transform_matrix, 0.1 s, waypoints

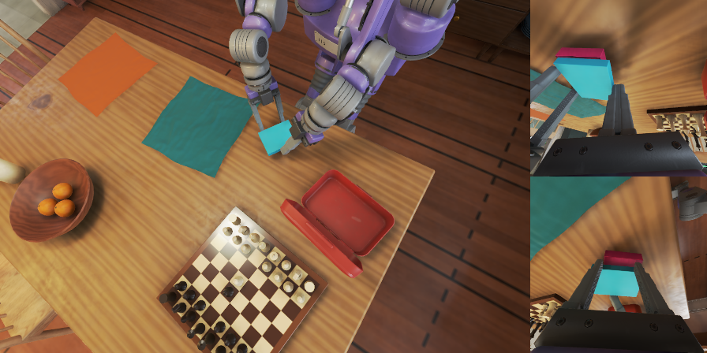R 400 6 50, 12 24 -96, -89 45 0, 56. L 447 99 52, 38 -36 -85, 44 88 -18, 0. Camera 672 336 711, -18 -32 -93, -64 75 -14
right matrix: -0.431 -0.894 0.124 0.400 -0.861 0.449 0.239 0.006 -0.269 -0.004 -0.963 0.050; gripper: 0.056
left matrix: -0.815 0.439 0.380 0.447 0.304 0.880 -0.364 0.099 -0.494 -0.181 -0.851 0.052; gripper: 0.000

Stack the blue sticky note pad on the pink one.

right matrix: -0.439 -0.889 0.126 0.390 -0.855 0.457 0.246 0.010 -0.276 0.001 -0.961 0.050
left matrix: -0.813 0.452 0.368 0.436 0.313 0.871 -0.378 0.097 -0.492 -0.192 -0.849 0.052
